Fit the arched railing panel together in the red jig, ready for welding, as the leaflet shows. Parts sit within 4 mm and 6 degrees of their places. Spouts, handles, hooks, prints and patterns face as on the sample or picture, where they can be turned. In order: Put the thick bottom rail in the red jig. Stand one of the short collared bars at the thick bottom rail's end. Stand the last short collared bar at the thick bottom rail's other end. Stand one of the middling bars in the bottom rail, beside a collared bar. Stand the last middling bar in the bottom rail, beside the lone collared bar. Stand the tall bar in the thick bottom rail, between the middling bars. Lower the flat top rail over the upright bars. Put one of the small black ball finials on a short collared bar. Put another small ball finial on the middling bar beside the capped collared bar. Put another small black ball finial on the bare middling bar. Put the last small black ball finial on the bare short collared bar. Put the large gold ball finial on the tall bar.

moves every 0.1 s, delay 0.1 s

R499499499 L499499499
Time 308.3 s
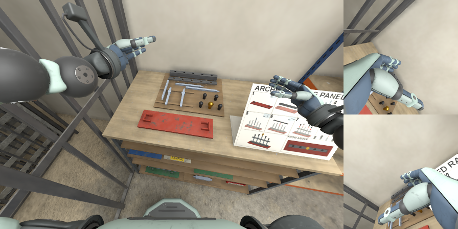C551 R578564329415499553553513584080t513490603i518589604m503590605r489590602e624591222 L484537343585491553545460420080t513510603i518411604m503411605r489410602e405514253 E500552

L501500501501500499500t500497501i500503501m500504500r500504500
L505501504502499499500t500493501i500507501m500507500r500507500e505500511
L512503509503498498500t500490501i500510501m500510500r500510500e511500522
L520506515504497497500t500489500i500511500m500511500r500511500e517502533
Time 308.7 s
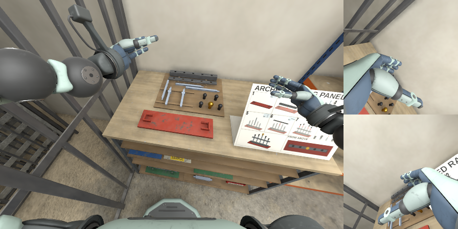C551 R578564329415499553553513584080t513490603i518589604m503590605r489590602e624591223 L486538345584489553546461420077t513506604i518416606m503415605r490415602e406514256 E500552

L527505518505497496500t500489500i500510500m500511500r500511500e527500536
L532503517505497495500t500489500i500510500m500511500r500511500e538495531
L532499508t500498500i500501500m500501500r500506500
L530493495499500500500t500487500i500506500m500503500r500506500
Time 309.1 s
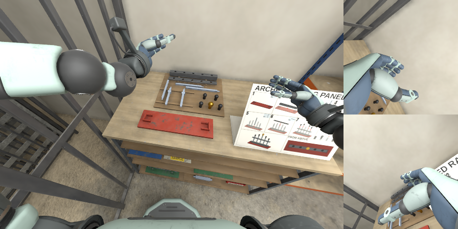C551 R578564329415499553553513584080t513490603i518589604m503590605r489590602e624591222 L499540352581481556547464419051t513493605i518429606m503429605r490429602e418513269 E500552

L522488484497502502500t500499500i500501500m500502500r500501500
L513486478495503504500t500496500i500504500m500505500r500503500e501495492
L506488479495503504500i500503500m500505500r500502500e492500496
L501491485496503503500t501486498i500508499m500503499e492501497
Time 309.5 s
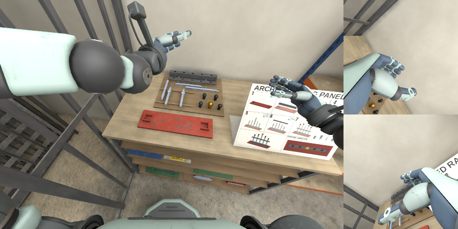C551 R578564329415499553553513584080t513490603i518589604m503590605r489590602e623592222 L508535346583487554546461420044t513488605i518432606m503431605r490432602e426509268 E500552

L500495492498502503500t500499500i500501500m500501500e496501498
L500498496t500494499i500504499m500503499
Lt499506500i500498500m500501500
hold
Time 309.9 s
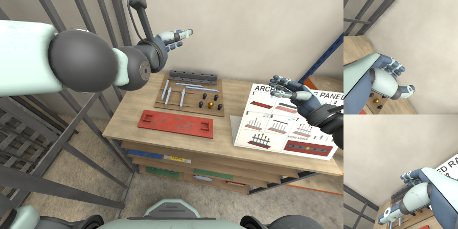C551 R578564329415499553553513584080t513490603i518589604m503590605r489590602e624591222 L508534343585491552545461420034t513482604i518436605m504435605r490433602e424509267 E500552

hold
hold
hold
L498499498
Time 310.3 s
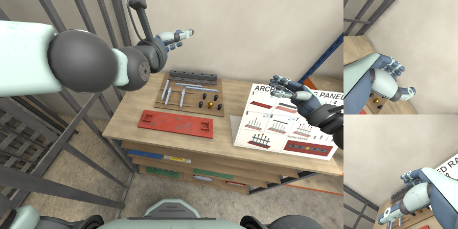C551 R578564329415499553553513584080t513490603i518589604m503590605r489590602e624591222 L508534343585491552545461420040t512487604i518435605m504435605r490433602e423509267 E500552

hold
hold
L498499499
hold
L498499499
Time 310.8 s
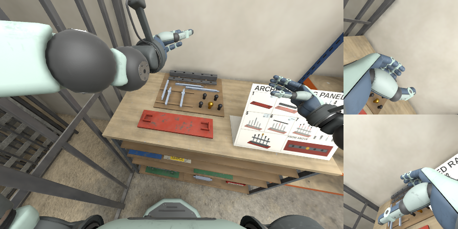C551 R578564329415499553553513584080t513490603i518589604m503590605r489590602e624591222 L508533343585491552545461420040t512487604i518435605m504435605r490433602e423509267 E500552

R499494499e500495500 L499494499e501495501
R499486498e500487500 L499486499e501487501
R499479498e500480501 L499479498e501481500
R498474498e501477502 L498475498e500479499
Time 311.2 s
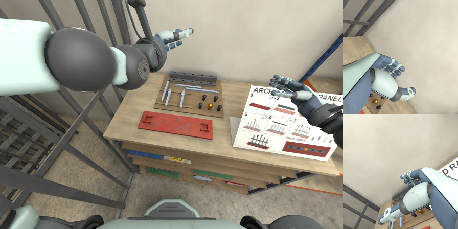C551 R578564329415499553553513584080t513490603i518589604m503590605r489590602e624592222 L508533343585491552545461420040t512487604i518435605m504435605r490433602e423510266 E500552

R498474499e501477502 L498475498e500479500
R499476499e501478501 L499476499e500479501
R499479499e500479500 L499479499e501480501
R499480499e500480500 L499480499e501480501
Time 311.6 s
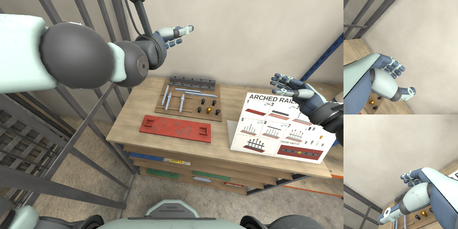C551 R578562329415499553553513584080t513490603i518589604m503590605r489590602e624592223 L508531343585491552545461420040t512487604i518435605m504435605r490433602e423510266 E500552

R499484499e499482498 L499484498e501480502
R499491498e499488497 L499491498e501486503
hold
L498500499
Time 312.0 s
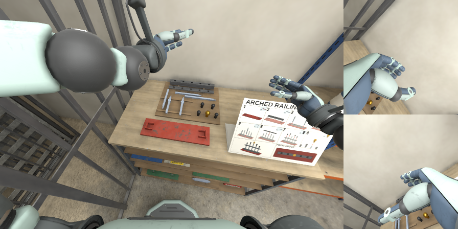C551 R578564329415499553553513584080t513490603i518589604m503590605r489590602e624592222 L508534343585491552545461420040t512487604i518435605m504435605r490433602e423510267 E500552

hold
hold
hold
B502497495
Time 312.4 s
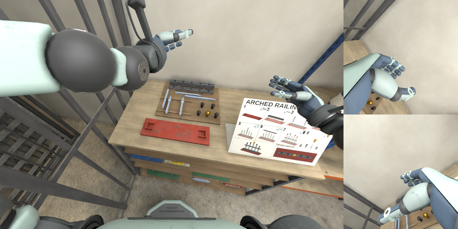C551 R578564329415499553553513584080t513490603i518589604m503590605r489590602e624591222 L508533343585491552545461420040t512487604i518435605m504435605r490433602e423509267 E500552

B508489485
B514478471
B520468458
B525460447
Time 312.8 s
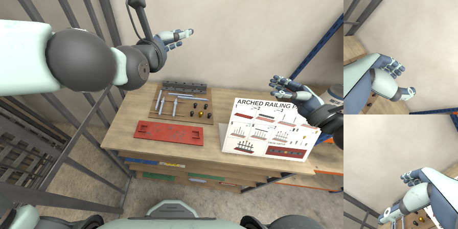C551 R579563329415499553553513584080t513490603i518589604m503590605r489590602e625591224 L508533343585491552545460420040t512487604i518435605m504435605r490433602e423510266 E500552

R507502502 B529454439
B531449433
B532447430
B532446429
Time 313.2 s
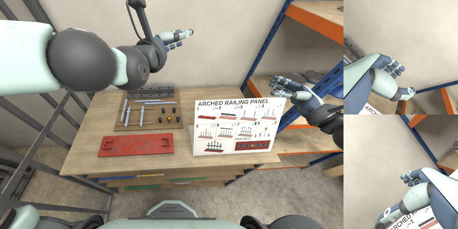C551 R578564329415499553553514584080t513490603i518589604m503590605r489590602e621591223 L508534343585491552545460420040t512487604i518435605m504435605r490433602e419509262 E500552

B531448431
B529452436
B525458444
B521465454
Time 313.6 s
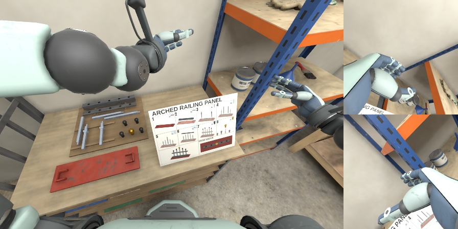C551 R578565328415499553553514584080t513490603i518589604m503590605r489590602e620592222 L508534342585492552546461420040t512487604i518435605m504435605r490433602e419509262 E500552

B516474465
B511484478
B505494491
hold
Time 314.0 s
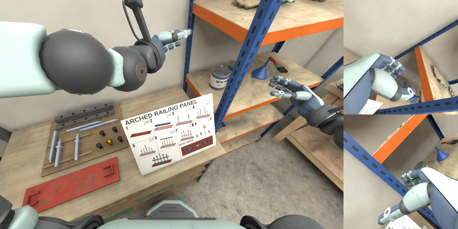C551 R577564328415499553553513584080t513490603i518589604m503590605r489590602e621591222 L507533342585492552546461420040t512487604i518435605m504435605r490433602e420509265 E500552

hold
hold
hold
hold
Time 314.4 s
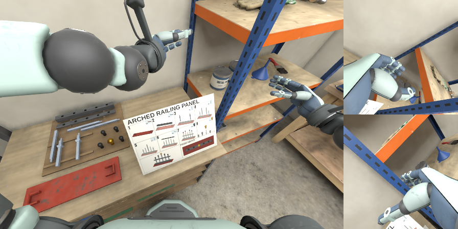C551 R578564329415499553553513584080t513490603i518589604m503590605r489590602e625591223 L508533343585491552545461420040t512487604i518435605m504435605r490433602e424509267 E500552

hold
hold
hold
L497499498 E502500
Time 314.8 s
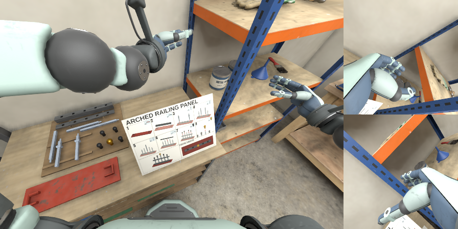C551 R578564329415499553553513584080t513490603i518589604m503590605r489590602e623591222 L508533343585491552545461420040t512487604i518435605m504435605r490433602e423509267 E500552

R499499499 E517500
E545500
E578500
E608500
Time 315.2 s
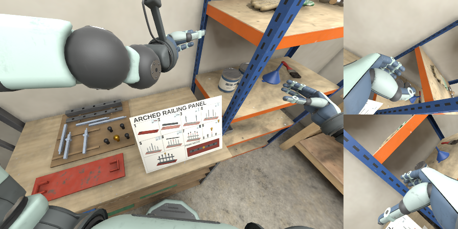C551 R589564320422499562562513578080t513490603i518589604m503590605r489590602e622591209 L520533341590491543536461416040t512487604i518435605m504435605r490433602e427509275 E507552

E626500
E631500
R498499499 E622500
E598500
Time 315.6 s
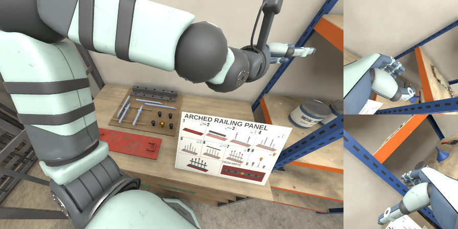C551 R621564262465499594593513535080t513490603i518589604m503590605r489590602e593591150 L574533316599491491488461409040t512487604i518435605m504435605r490433602e460509306 E537552

E564500
hold
hold
hold
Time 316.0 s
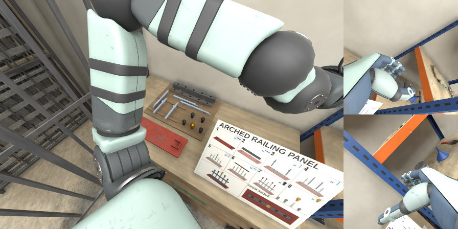C551 R625564227492499600599513508080t513490603i518589604m503590605r489590602e566591127 L594533292593491463463461416040t512487604i518435605m504435605r490433602e482509315 E554552

hold
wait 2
L496503504501500501500
L494507510503500502500
L491513519504501504500
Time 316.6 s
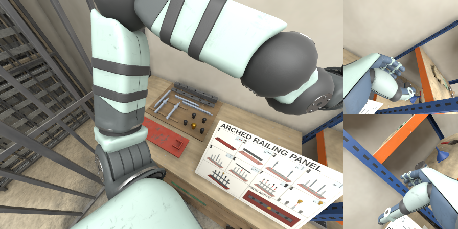C551 R625564226493499600599513507080t513490603i518589604m503590605r489590602e566591127 L594534292592492463463461416040t512487604i518435605m504435605r490433602e483510315 E554552

L489519526506501505500
L486524532508501507500
L485526535509501508500
L484527536509501508500
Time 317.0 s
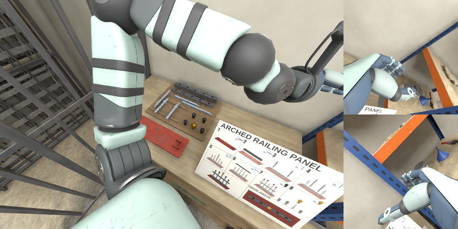C551 R625564226493499600599513507080t513490603i518589604m503590605r489590602e566591127 L590543302592503461465466413040t512487604i518435605m504435605r490433602e477515324 E554552

L484528536510501508500
L485528536510501508500
L485528536509501509500
L484529537509501509500
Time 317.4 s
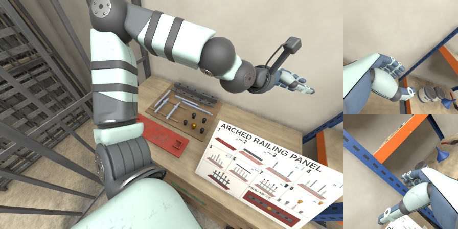C551 R625564226493499600599513507080t513490603i518589604m503590605r489590602e566591126 L584556318590520461467475409040t512487604i518435605m504435605r490433602e469524333 E554552

L484528537510501508500
L485528536510501508500
L485528535510502508500
L485528536510502508500
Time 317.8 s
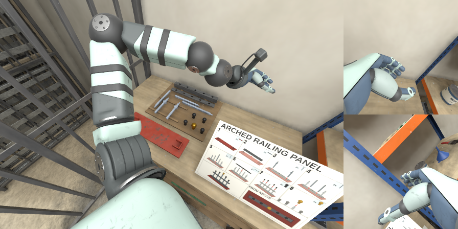C551 R625564226493499600599513507080t513490603i518589604m503590605r489590602e566591126 L578569335586537464468484407040t512487604i518435605m504435605r490433602e461534339 E554552

L485528536510501508500
L485528536510501509500
L486528535509501509500e494517506
L486528535509501508500e495516506
